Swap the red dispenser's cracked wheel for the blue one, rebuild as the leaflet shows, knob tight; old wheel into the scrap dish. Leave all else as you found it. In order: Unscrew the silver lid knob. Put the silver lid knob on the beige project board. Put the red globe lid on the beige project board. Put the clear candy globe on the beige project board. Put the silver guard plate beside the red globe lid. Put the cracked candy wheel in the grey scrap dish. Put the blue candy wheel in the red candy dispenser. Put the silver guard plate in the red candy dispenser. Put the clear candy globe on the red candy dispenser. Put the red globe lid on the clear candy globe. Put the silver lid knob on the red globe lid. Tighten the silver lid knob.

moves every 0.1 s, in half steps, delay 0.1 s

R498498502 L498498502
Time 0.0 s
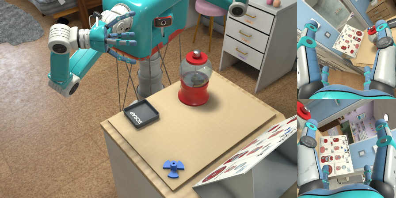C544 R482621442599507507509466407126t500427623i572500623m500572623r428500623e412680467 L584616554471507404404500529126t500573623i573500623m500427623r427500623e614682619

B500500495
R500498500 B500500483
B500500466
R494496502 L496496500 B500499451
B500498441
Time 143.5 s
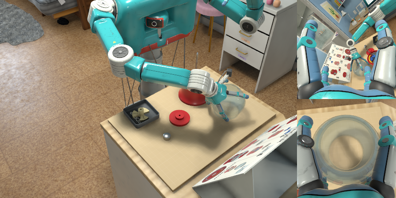C544 R568702457560572534491549413126t500421620i578500621m500578620r422500620e469659468 L569616525439507421421500562126t500573623i573500623m500427623r427500623e620682575

Rm500483502r517500502
Rt500507501i496500501m500497501r503500501
Rt500503503i491500504m500489504r511500504
Rt500508504i483500505m500481505r519500505
Rt500512505i478500505m500476505r524500505
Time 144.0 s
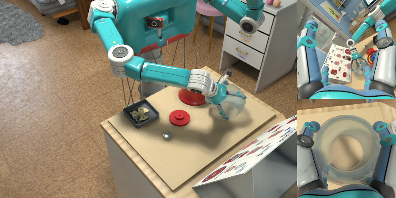C544 R568702457560572534491549413124t500431622i568500623m500569622r431500622e469659468 L569616525439507421421500562126t500573623i573500623m500427623r427500623e620682575

Rm500478504
hold
hold
R500476502i479500503
R500452502
R500426502500502500500
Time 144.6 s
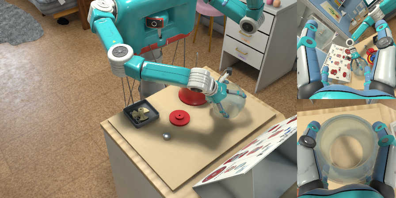C544 R568699457560572535491549413123t500432624i567500623m500568623r431500623e469658468 L569616524439507421421500562126t500573623i573500623m500427623r427500623e620682575

R498410504500506500500
R498396504500510500500e488438493
R498388504500512498500e488432495
R498386504500514498500
R496386506500514500500
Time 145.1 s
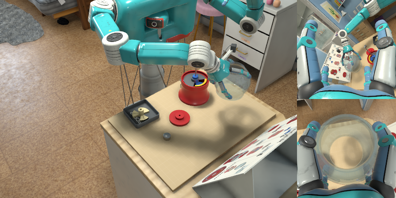C544 R568673457563572530484549414123t500432624i567500623m500568623r431500623e467644466 L569616525439507421421500562126t500573623i573500623m500427623r427500623e620682575

R489388511500516500500
R479392521500522498500
R460406536500528498500
R443426551500534500500
R430454562500536500500
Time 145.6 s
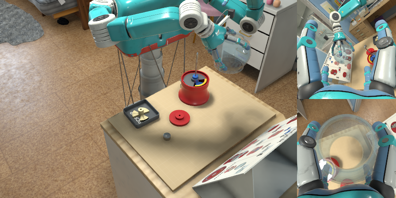C544 R562646462568572515466549420123t500432624i567500623m500568623r431500623e459626467 L569616525439507421421500562126t500573623i573500623m500427623r427500623e620682575

R422478569502536498500
R420496569502536498500t500511502i479499503m499478504r523499504
R426506568502534500500e426458523
R443508555502526500500
R462504538502516500500
